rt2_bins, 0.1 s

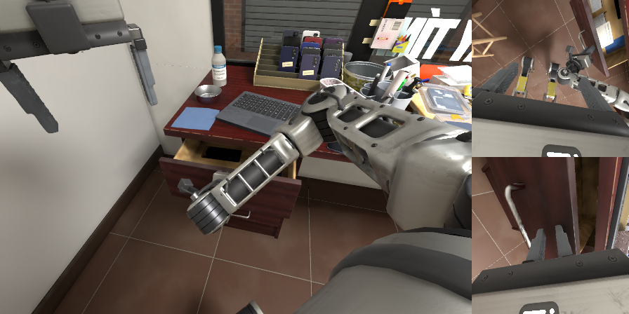R 424 -224 116, 56 -56 -61, 44 -43 79, 20. L 402 -25 441, 0 0 -100, 0 -100 0, 110. Camera 109 -44 580, 61 -38 -69, -53 -85 0

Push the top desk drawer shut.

0 142 114 127 118 118 127 209 128 128 128 128 128 128 0
